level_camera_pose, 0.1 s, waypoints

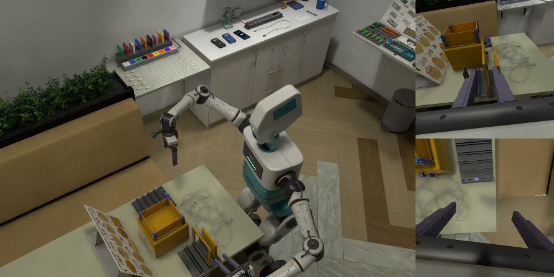R -174 1597 1402, 0 100 0, -39 0 92, 128. L 91 1685 843, -53 40 75, 82 0 57, 34. Base. Camera 1906, 1 72 69, 100 -2 0
R457899601500600500461500592128 L523921461447540575582500557034 B500500500

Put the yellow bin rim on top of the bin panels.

L522926461447541575581499558034
